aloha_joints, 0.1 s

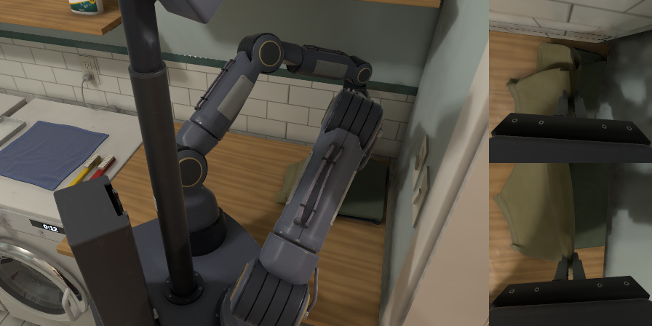R joints -38 61 -2 66 -20 66 3, 511 103 156, 4 -5 -100, 68 -73 7, 7. L joints 2 53 3 58 -19 66 49, 641 226 156, 7 -8 -99, 68 -73 11, 8. Torso joints 594. Base. Camera -169 -532 927, 38 67 -64, 87 -49 -1
[0.038, 0.923, 0.047, 1.009, -0.338, 1.152, 0.858, 0.08, -0.655, 1.073, -0.033, 1.147, -0.348, 1.151, 0.052, 0.07, 0.594, 0.000, 0.000, 0.000]

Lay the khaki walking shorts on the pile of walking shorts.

[0.032, 0.933, 0.048, 0.991, -0.338, 1.160, 0.861, 0.07, -0.652, 1.072, -0.038, 1.147, -0.353, 1.150, 0.049, 0.04, 0.594, 0.000, 0.000, -0.001]
